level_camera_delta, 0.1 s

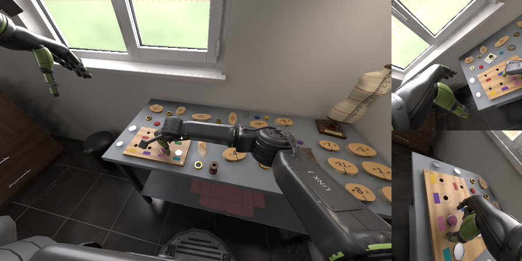R -149 493 382, 0 100 -1, -61 1 79, 45, tips 15 7 125, 15 91 126, 6 44 68, -10 41 60, -22 40 55. L -361 170 371, 0 100 0, -13 0 -99, 96, tips 15 12 123, 21 -106 124, 4 -106 125, -13 -107 122, -28 -104 102. Base. Head 7 45. Camera 529, 0 70 71, 100 0 0

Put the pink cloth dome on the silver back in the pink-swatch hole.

R525474505501508500505t500494500i500501500m500500506r500501501l500500502 L501499499500500500500 B500500500
